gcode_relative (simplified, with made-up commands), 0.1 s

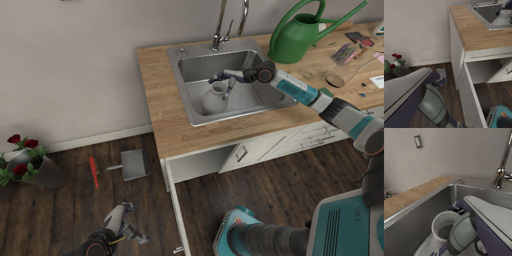R 526 -422 748, 33 60 -73, 88 -48 0, 93, tips 15 -10 122, 21 104 119, 4 105 123, -13 105 119, -28 101 99. L 503 199 751, -50 -22 -84, -81 47 36, 93, tips 15 10 122, 21 -103 119, 4 -105 123, -13 -106 119, -28 -102 98. Camera 391 169 1379, 18 -47 -86, -87 -48 8

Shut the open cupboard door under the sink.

T1 G91 G1 X-1.4 Y-3.2 Z12.8 A0.0 B0.0 C0.1 S93.1
T1 M100 (little) 0.1 1.7 -1.2
T2 G91 G1 X-4.5 Y-1.4 Z-17.5 A-0.2 B-0.1 C-2.5 S93.1
